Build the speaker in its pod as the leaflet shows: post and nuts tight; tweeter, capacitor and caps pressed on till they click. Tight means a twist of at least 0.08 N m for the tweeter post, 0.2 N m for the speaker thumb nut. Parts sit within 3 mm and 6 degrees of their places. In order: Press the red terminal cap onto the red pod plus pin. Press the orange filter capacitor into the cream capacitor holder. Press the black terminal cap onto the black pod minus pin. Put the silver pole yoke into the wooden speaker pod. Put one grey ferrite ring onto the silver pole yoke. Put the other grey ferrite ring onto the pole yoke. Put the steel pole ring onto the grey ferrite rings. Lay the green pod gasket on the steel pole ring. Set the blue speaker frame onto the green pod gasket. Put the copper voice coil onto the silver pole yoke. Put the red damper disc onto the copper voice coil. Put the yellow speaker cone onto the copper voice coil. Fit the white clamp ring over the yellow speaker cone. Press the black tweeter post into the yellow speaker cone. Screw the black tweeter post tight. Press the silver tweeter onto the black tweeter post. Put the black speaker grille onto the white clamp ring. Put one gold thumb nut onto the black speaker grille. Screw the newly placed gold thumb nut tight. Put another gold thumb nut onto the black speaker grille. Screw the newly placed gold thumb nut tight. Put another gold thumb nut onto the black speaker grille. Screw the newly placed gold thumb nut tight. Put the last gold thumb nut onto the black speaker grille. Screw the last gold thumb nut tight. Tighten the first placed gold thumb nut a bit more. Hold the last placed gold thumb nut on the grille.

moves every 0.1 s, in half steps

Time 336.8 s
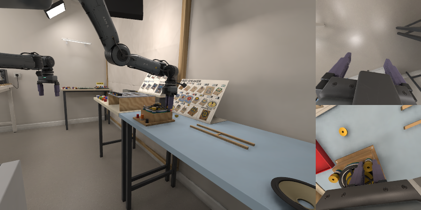C510 R517543466499600501531501405025e450473427 L320535486500600500600500500094e304486397

R500500500500542502510
R500500500500520502508
hold
hold
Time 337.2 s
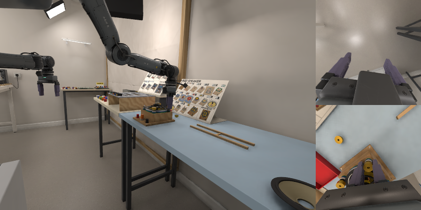C510 R517543466499600501513501401026e451472429 L320535486500600500600500500094e304486397

hold
hold
R500498500
R500486500e507506483
R502472500500496500509e517512468
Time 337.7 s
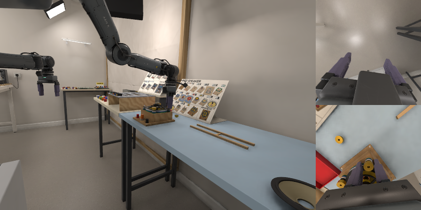C510 R517541466499600501513501401033e451472428 L320535486500600500600500500094e304486397

R504468501500486500500e525512461
R505468507500470500500e525510458
R506476511500446500500e516508466
R510488516500428500500e503506482
